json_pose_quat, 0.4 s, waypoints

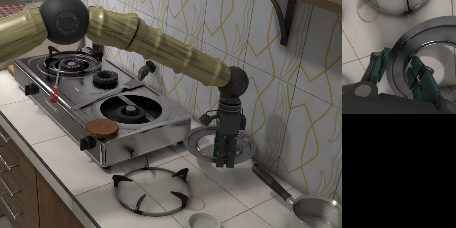R 912 -627 79, -5 -7 -100, 67 74 -9, 50. Camera -46 -1312 836, 64 61 -48, 72 -69 8
{"arm": {"position": [0.912, -0.627, 0.079], "rotation": [0.012, -0.358, -0.933, 0.045], "gripper": 0.050}}

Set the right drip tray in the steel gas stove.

{"arm": {"position": [0.898, -0.592, 0.157], "rotation": [0.012, -0.350, -0.936, 0.044], "gripper": 0.036}}
